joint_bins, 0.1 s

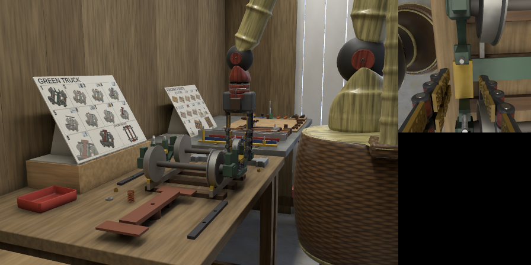R joints 1 -7 43 121 -1 22 -90, 374 -5 125, 1 -1 -100, 100 0 1, 42. Torso joints 259. Base. Camera 62 1103 364, 37 -92 -16, -93 -37 -1

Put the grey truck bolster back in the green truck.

131 122 121 130 130 140 128 132 128 128 128 128
